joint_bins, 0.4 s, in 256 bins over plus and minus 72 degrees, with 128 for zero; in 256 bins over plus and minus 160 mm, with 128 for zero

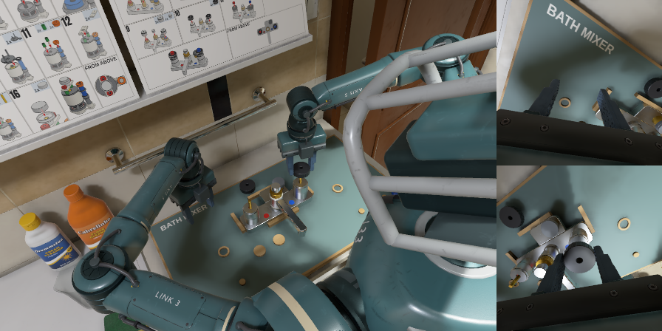R joints 108 25 -110 97 -75 76 -95, 456 -81 977, 0 0 -100, -30 -95 0, 46. L joints 87 40 -90 89 -92 88 -114, 511 200 940, 0 0 -100, 29 -96 0, 61. Torso joints 396. Base. Camera -57 310 1661, 63 -29 -72, -50 -86 -9

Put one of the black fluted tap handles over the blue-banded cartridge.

126 127 126 128 126 125 146 84 128 128 128 128 128 128 128 141 128 128 128 128
